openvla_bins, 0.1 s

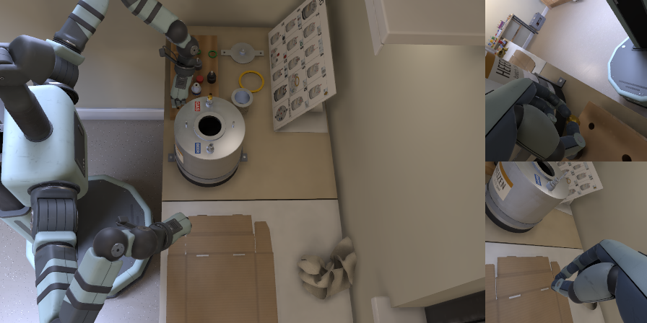R -169 177 1237, -9 40 91, 73 -60 33, 0, tips 13 37 104, 14 46 105, 5 37 57, -8 35 50. L -216 -200 1626, -9 40 91, 19 -89 41, 4, tips 15 -26 90, 15 -48 91, 6 -37 54, -8 -35 48. Base. Camera 2264, 9 -40 -91

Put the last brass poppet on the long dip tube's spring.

128 128 128 128 128 128 1 128 128 128 128 128 128 128 128 128 128 128 128 130 123 113 129 128 128 0 128 128 128 128 128 128 128 128 128 128 128 128 128 128 128
